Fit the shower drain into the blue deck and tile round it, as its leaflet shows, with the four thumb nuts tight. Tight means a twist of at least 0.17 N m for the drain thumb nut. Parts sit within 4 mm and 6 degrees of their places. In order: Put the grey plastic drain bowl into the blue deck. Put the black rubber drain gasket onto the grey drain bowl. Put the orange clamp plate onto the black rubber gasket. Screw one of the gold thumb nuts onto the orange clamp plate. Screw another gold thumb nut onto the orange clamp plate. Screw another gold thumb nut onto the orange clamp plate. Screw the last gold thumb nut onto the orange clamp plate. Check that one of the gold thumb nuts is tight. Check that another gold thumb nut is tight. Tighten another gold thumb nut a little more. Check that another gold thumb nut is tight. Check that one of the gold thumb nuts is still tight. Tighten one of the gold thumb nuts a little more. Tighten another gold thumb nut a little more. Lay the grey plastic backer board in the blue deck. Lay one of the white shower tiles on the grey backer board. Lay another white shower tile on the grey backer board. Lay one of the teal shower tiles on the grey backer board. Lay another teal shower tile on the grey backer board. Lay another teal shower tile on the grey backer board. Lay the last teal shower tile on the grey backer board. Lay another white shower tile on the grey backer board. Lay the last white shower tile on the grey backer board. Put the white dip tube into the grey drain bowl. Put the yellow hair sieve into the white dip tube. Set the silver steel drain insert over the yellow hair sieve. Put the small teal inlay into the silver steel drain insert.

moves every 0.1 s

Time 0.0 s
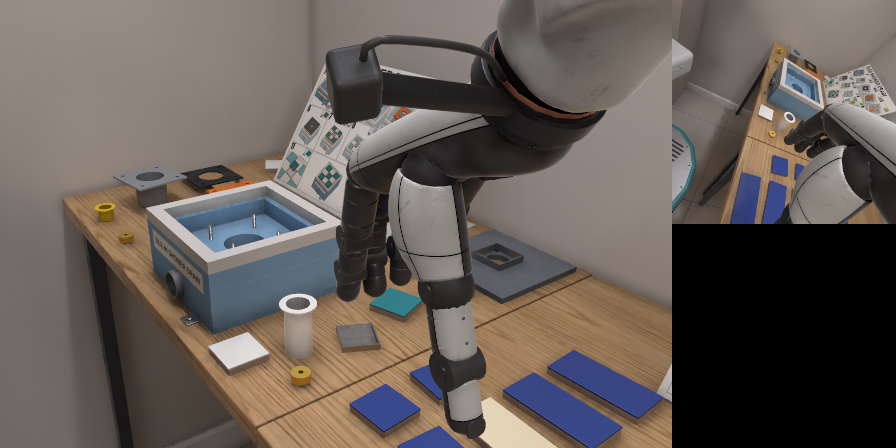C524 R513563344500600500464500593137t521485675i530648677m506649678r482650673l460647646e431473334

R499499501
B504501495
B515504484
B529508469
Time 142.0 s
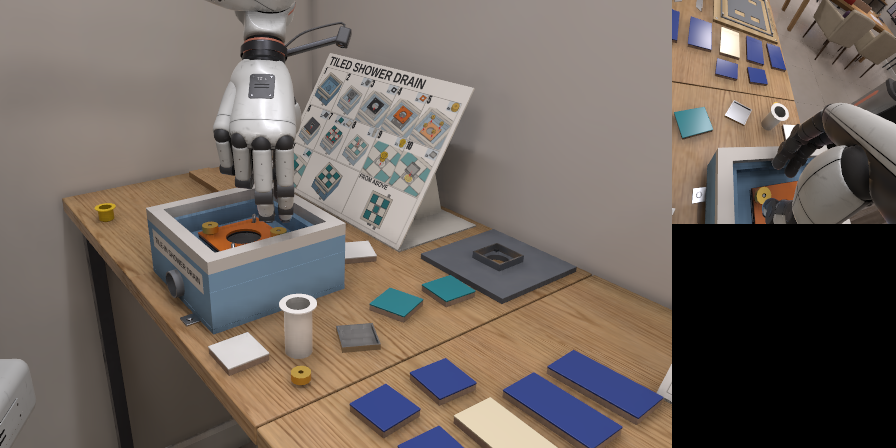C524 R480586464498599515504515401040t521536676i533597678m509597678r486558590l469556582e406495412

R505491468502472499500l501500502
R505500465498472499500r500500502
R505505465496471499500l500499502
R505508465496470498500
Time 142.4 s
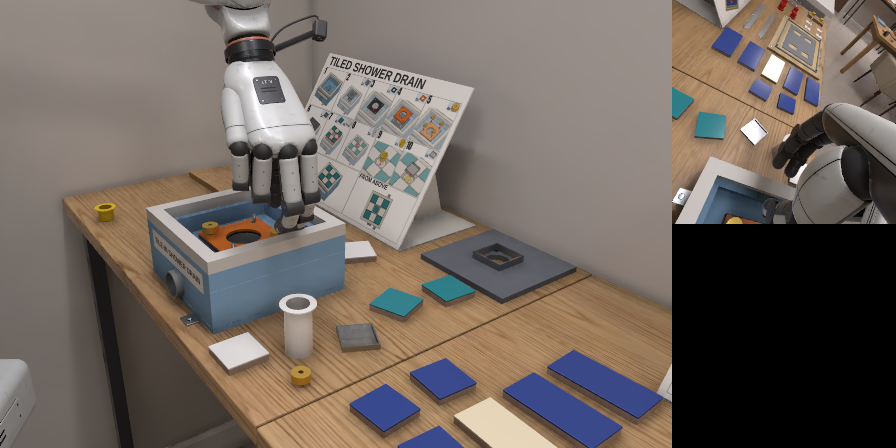C524 R482585450491599514545516412040t521536676i533597678m509597678r486557594l470556584e396488398

R505509467497471497500
R505509468497471497500l501500500
R504509468497471496500
R504509469497471496500
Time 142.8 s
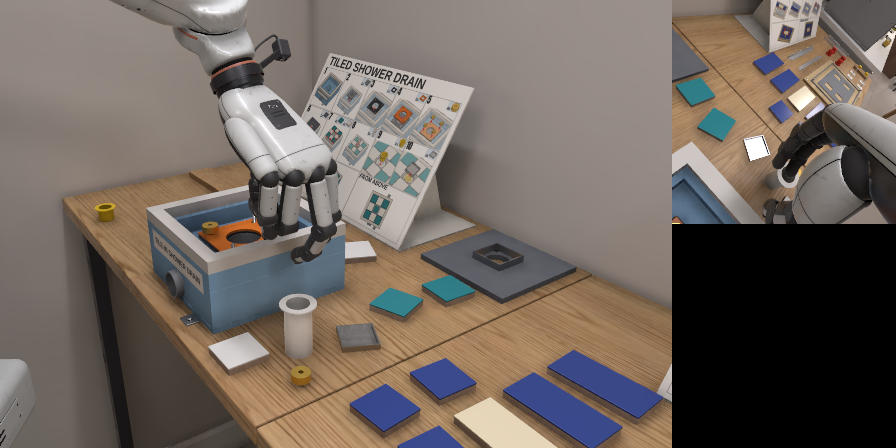C524 R485589435490599507580512441040t521536676i533597678m509597678r486557594l470555585e385485387

R503509470498472496500
R504509470499472496500
R504510469499473496500
R503510471499475496500
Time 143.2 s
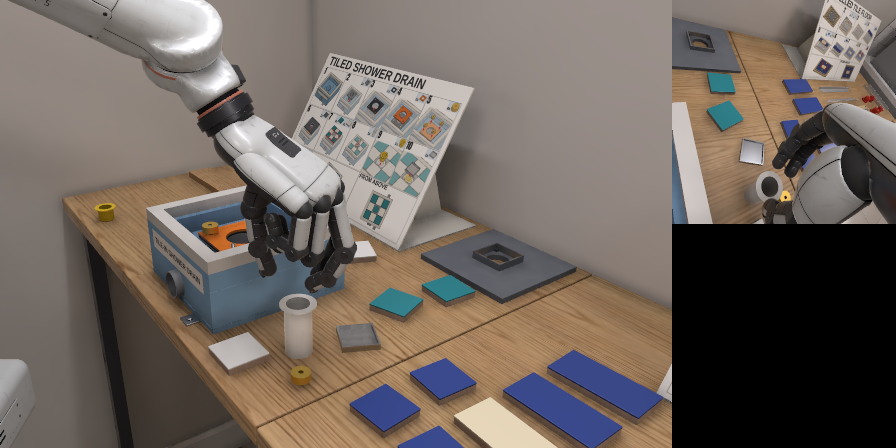C524 R487594422492600501598508480040t521536676i533597678m509597678r486557594l470555585e374485380

R502510477499479496500
R502509482500483497500
R502510484500485498500
R502510486500486498500
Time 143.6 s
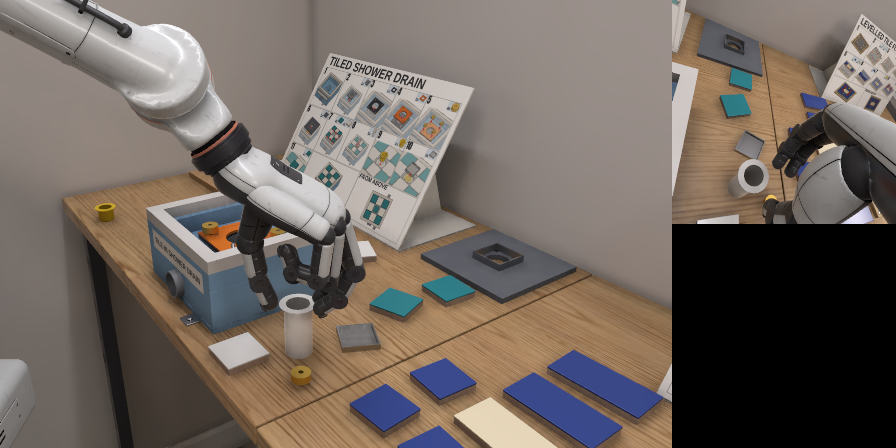C524 R489598414496600500599504509040t521536676i533597678m509597678r486557594l470555585e370486379

R502510489500488498500
R501511491500489498500
R500512492500489499500
R500512492500489499500
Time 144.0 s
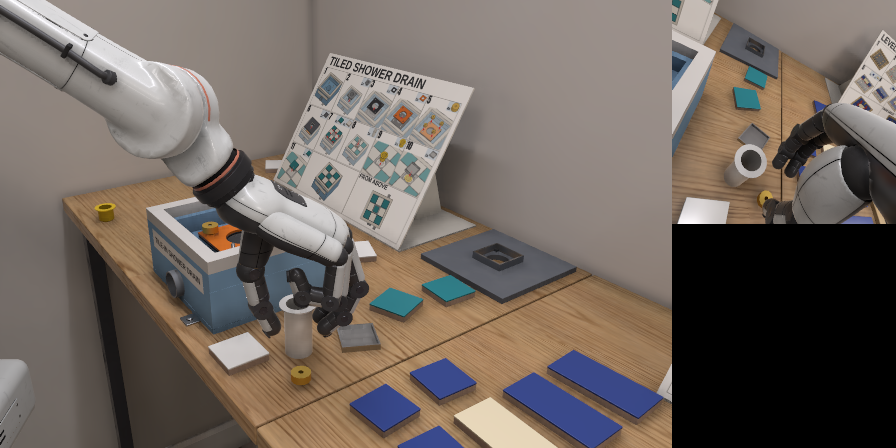C524 R490603409498600499596502527040t521536676i533597678m509597678r486557594l470555585e372485381

R501512493501489499500
R500516495501490499500
R500519497500491499500
R500512499500494499500
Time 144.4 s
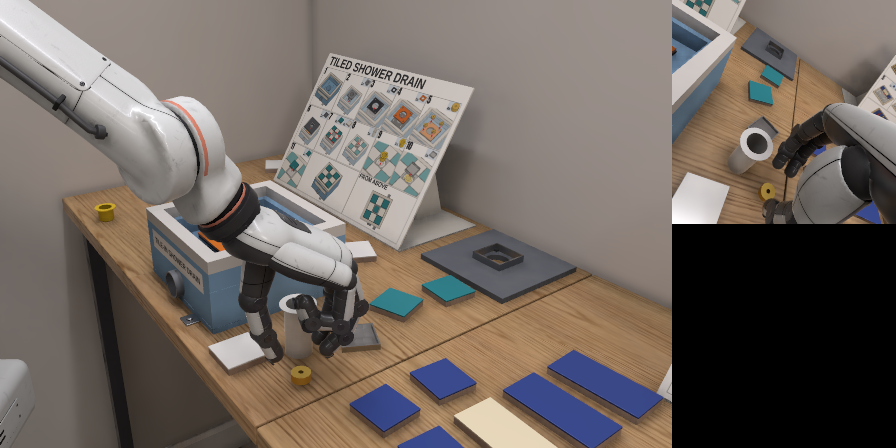C524 R490610407499600499591501542040t521536676i533597678m509597678r486557594l470555585e379485382

R500503500
hold
hold
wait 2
R500500501
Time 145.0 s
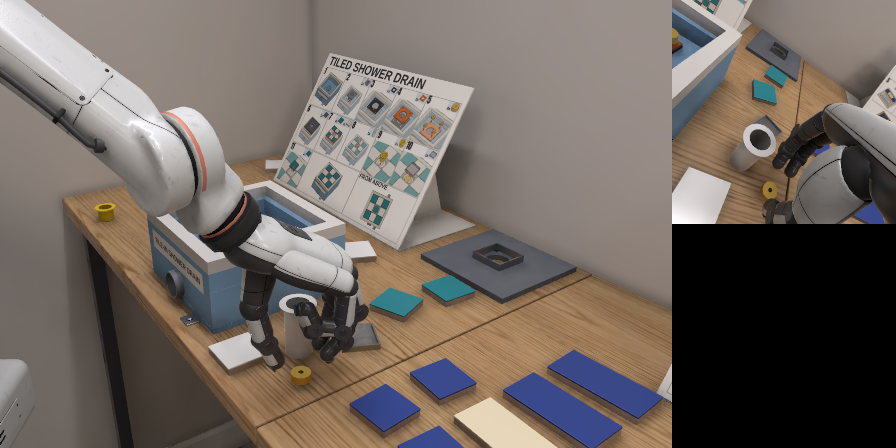C524 R490611407500600500590500544040t521536676i533597678m509597678r486557594l470555585e379485382

hold
R500500501
hold
hold
R498506500
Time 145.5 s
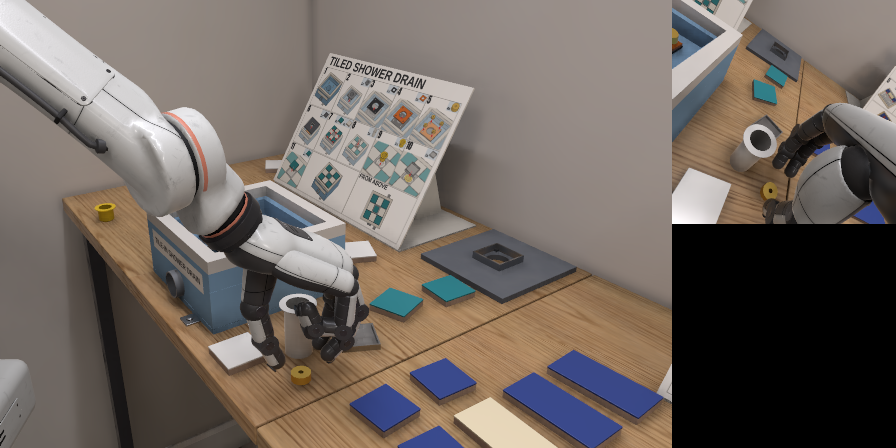C524 R490611407500600500590500544040t521536676i533597678m509597678r486557594l470555585e380485382

R498512500
R498515499
R499514500
R499509500500500499500
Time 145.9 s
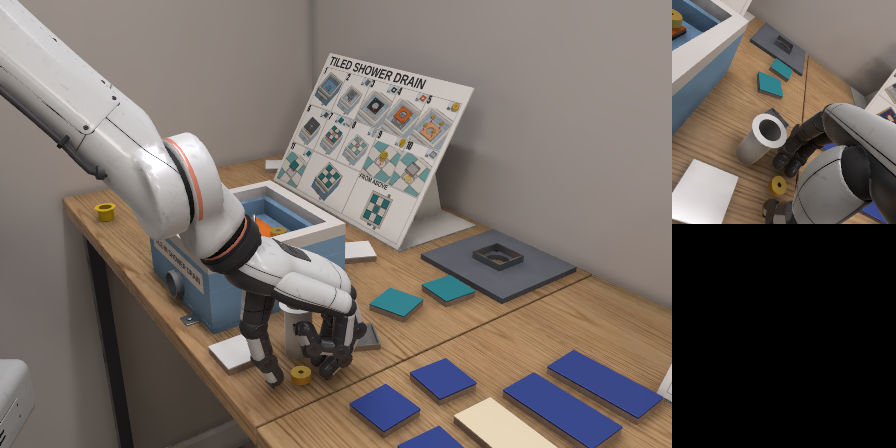C524 R490617407500600500590500544040t521536676i533597678m509597678r486557594l470555585e384485382

hold
R499500500
Rt500502500i500498500m500496499
Rt500504500i500496500m500494499
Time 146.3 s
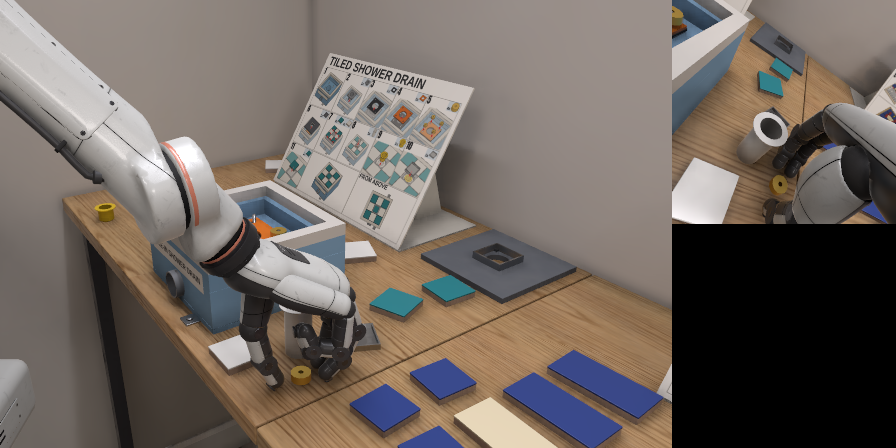C524 R490618407500600500590500544039t521536676i533596678m509596678r486557594l470555585e384485382

Rt500504500
R500500501t500505500i500496500m500495500
Rt500505500i500496500m500496500
Rt500505500i500496500m500496500
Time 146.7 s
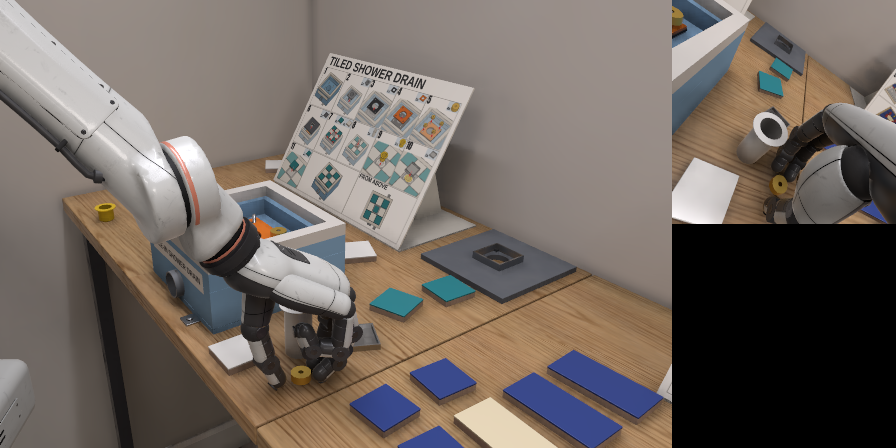C524 R490618407500600500590500544030t521539677i533591678m509589678r486557594l470555585e384485382

Rt500506499i500496500m500496500
Rt500506499i500496500m500496500
Rt500506499i500496500m500496500
Rt500504500i500496500m500495500
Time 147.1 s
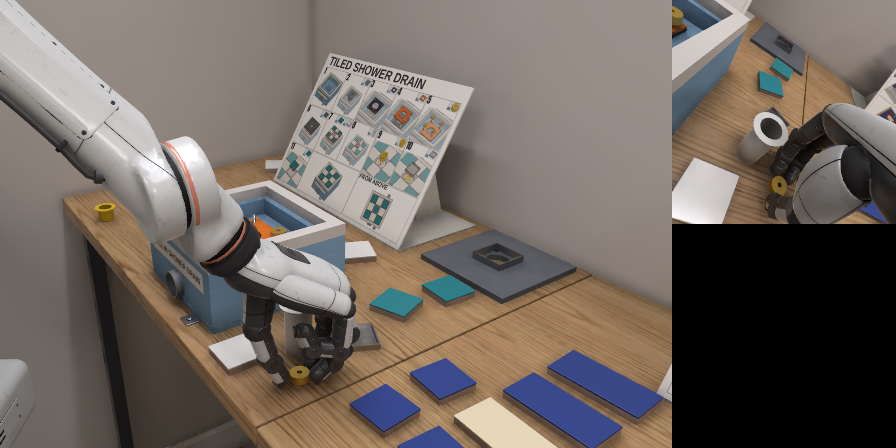C524 R490618407500600500590500544020t521544676i533586678m509585678r486557594l470555585e384485382

Rt500504500i500496500m500495500
Rt500499500i500496500m500501500
Ri500496500m500501500
Ri500495500
